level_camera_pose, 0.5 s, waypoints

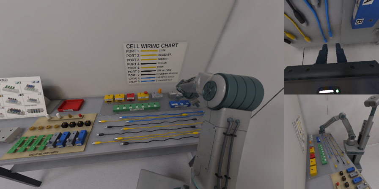R 409 490 520, 67 74 5, -7 0 100, 20. Base. Head 14 37. Camera 579, 0 61 79, 100 0 0
R602622380567574505493500600020 B500500500 E500500

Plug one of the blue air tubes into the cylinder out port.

R618638380566574506491500600020
